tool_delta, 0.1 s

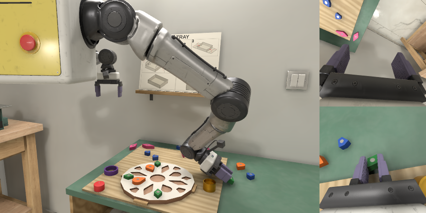R 268 408 765, 77 53 -35, -42 1 -91, 22. L -242 124 1010, 0 100 0, -100 0 6, 94. Base. Camera 1290, 0 18 98, 100 -1 0

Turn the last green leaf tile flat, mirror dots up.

R497501500500500500478 L500500500 B500500500
